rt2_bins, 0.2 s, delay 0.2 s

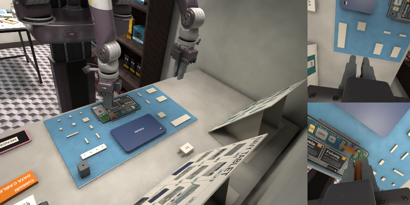R 410 -65 98, 0 0 -100, 68 -73 0, 16. L 514 201 216, 0 0 -100, -100 1 0, 14. Base. Camera 932 -361 578, -55 58 -60, 64 75 14

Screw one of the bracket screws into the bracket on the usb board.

0 127 128 128 128 128 219 231 128 128 128 128 128 128 217 128 128 128
